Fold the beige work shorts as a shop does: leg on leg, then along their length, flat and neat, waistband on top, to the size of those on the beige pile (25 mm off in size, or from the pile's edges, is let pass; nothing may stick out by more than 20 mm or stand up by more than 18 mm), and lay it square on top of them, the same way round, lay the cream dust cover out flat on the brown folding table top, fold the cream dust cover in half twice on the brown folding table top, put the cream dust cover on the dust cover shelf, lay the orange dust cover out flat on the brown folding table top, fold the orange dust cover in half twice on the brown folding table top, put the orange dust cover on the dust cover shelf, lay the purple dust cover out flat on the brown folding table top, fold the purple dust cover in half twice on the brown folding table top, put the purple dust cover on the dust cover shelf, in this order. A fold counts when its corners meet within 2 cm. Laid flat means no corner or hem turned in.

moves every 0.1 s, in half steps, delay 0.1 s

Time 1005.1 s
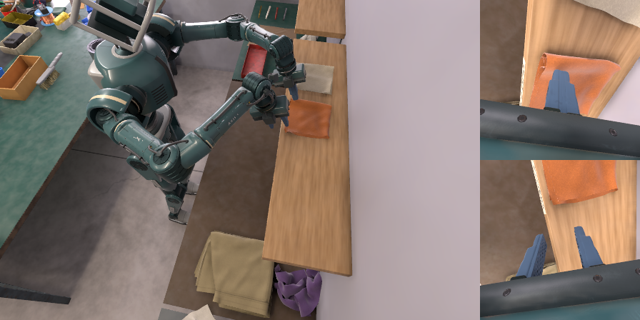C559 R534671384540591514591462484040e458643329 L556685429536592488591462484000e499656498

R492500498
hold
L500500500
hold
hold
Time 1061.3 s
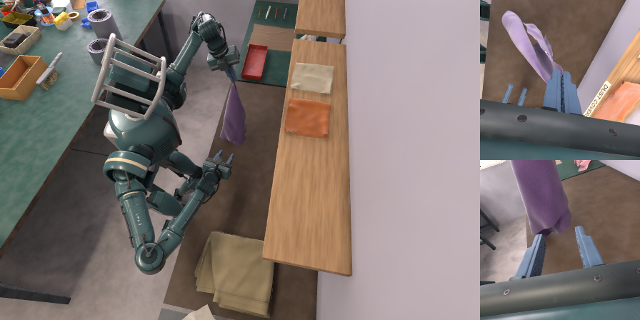C559 R488738400534532589593501464042e433714286 L497678447535594498594465502002e462661513

R503502510e512494505 L504490502483480503500e492500509
R501504509500498500500e509496504 L504492502484480505500
R502504508e512494505 L504494502486480504500
R502502508 L505494501486480504500
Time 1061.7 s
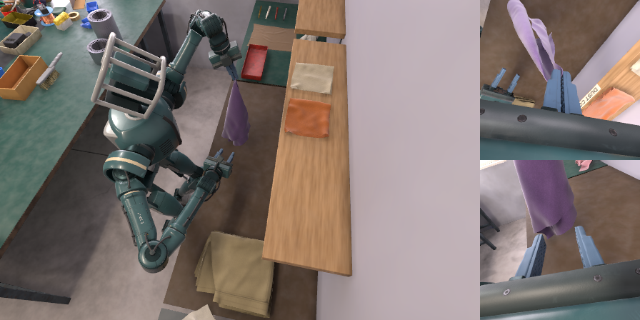C559 R489739403533531589594501465042e436713287 L498677448534594492592469523002e461662515

R503502510 L505492501483480503500e495502507
R503500510 L505490501483478503500
R502502508 L504494502486478504500
R502504508 L505496501486480504500
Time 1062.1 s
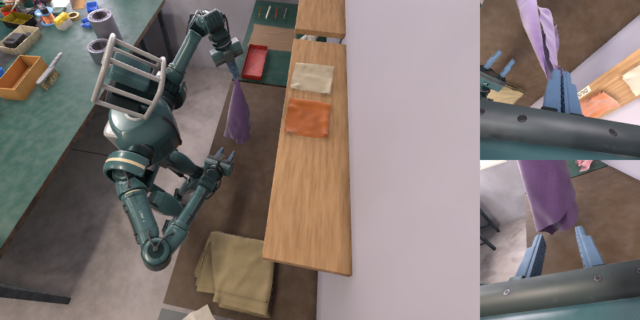C559 R489739404533531589594501465042e439711289 L499675448533593487588474539002e460662516

R503502510500498500500 L505494501483480503500
R503500510 L506494503483480503500
R503500510 L505496501486480504500
R503500510 L504496500487478505500
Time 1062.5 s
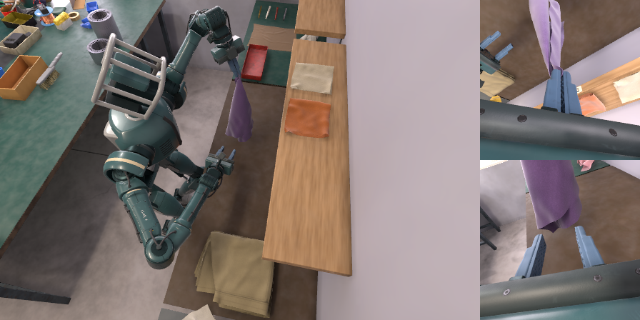C559 R490740406532531589594501466042e441710290 L501674448534592481582481554002e459664518

R502500508e509504504 L504496502486478508500
R502502508502498499500 L502498503487480510500
R502502508 L504498502489480509500
R502500508 L504498502489478509500
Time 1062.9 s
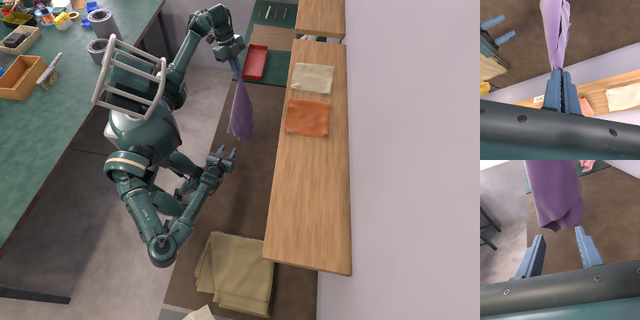C559 R491740408532531590594500467042e443711291 L501673449531592478573492568002e459664518

R501500509 L504498502489478509500e494496506
R502500508 L504498502487480510500
R502502508 L503498501487480510500
R502502508500498500500 L505500501489478509500
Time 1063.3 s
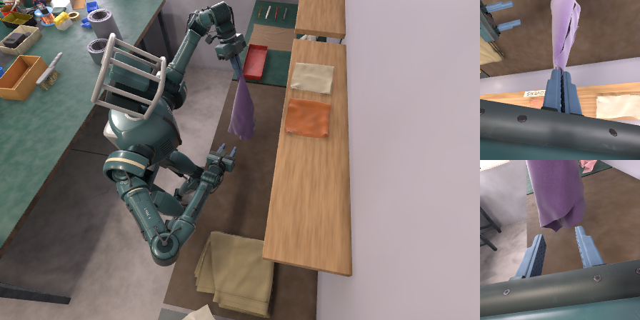C559 R491740410532531590594500467042e445711292 L502673449529592474561504579002e458664519

R502500508 L505498501489478509500
R502500508 L504498502487480510500
R502500508 L504498502487480510500
R502500508 L505498501489478509500
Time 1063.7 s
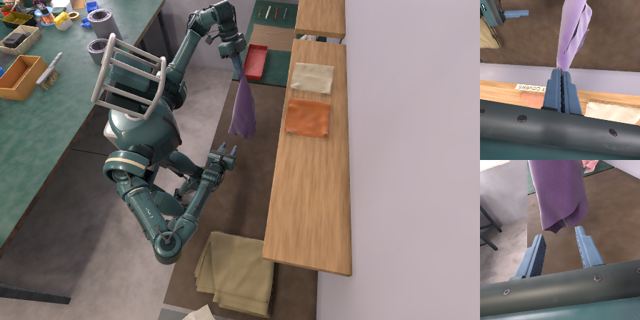C559 R491740412531531590595500467042e446712294 L503672450527591470547515587002e458665520

R502500508503498501500 L504498500489478509500
R502500508 L503498501489480509500
R502500508 L504498502487480510500
R502500508 L504498502487480510500
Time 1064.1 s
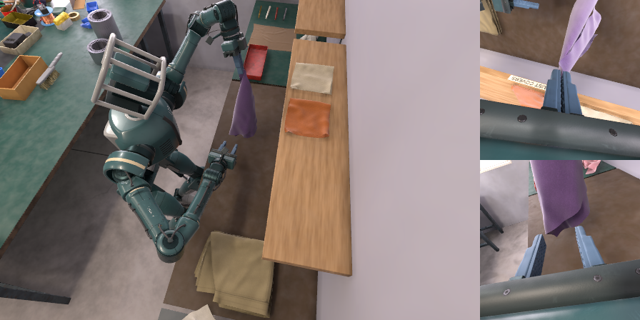C559 R492740414530530591595501468042e448712295 L504672450526590466531526592002e458666521

R502500508 L504500502489480509500
R502502508 L503500501492482507500
R500502504500498500500 L503498501494488506500
R501500502 L503498501495492503500
